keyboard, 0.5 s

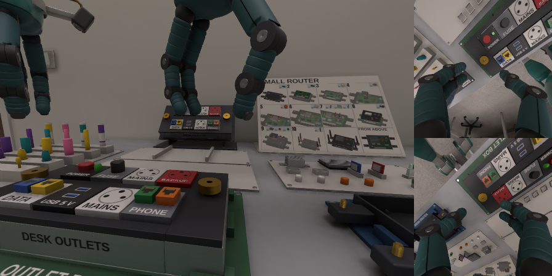R 4 -9 179, -3 100 2, -71 -3 70, 59, tips 0 -39 145, 12 38 146, -12 38 147. L -229 -10 218, -2 100 3, 61 4 -79, 59, tips 0 39 145, 12 -38 146, -12 -37 147. Base. Camera 133, 0 16 99, 100 0 0

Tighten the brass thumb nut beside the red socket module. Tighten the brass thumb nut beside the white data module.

esc
